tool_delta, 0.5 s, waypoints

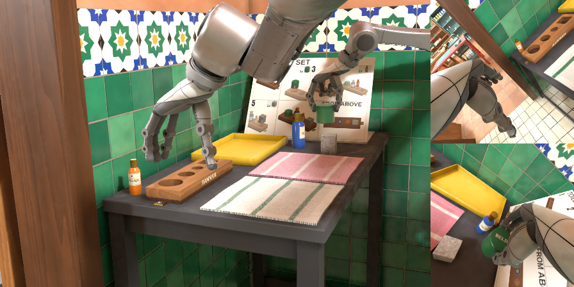R 332 240 1518, 0 100 0, -86 0 51, 48, tips 13 18 134, 27 82 135, 6 81 135, -11 44 64. L -58 208 828, 0 100 0, 79 0 -61, 104, tips 9 10 133, 25 -112 135, 6 -113 135, -11 -113 131. Base. Camera 1186, -1 22 98, 100 4 0

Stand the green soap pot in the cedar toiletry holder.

R599528457500500499485t502526494i498486498m500488497r500502496 L500499500 B500500500
